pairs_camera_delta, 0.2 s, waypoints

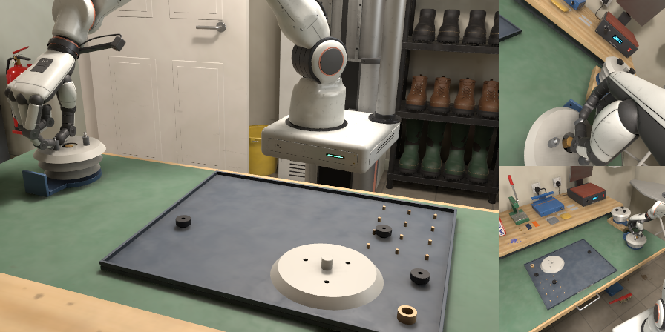R -403 -38 1076, -1 94 35, -42 31 -85, 0, tips 24 50 155, 26 79 157, 9 63 91, -14 60 82, -31 59 74. Base. Camera 1263, 0 -93 -36

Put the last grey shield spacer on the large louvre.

position x=+0 y=+2 z=+1 rotation rx=+0.0 ry=+0.0 rz=+0.1 grip=+1 thumb thumb_x=+1 thumb_y=+4 thumb_z=-1 index index_x=+1 index_y=-4 index_z=-2 middle middle_x=+0 middle_y=+0 middle_z=+0 ring ring_x=+0 ring_y=+0 ring_z=+0 little little_x=+1 little_y=-1 little_z=+1
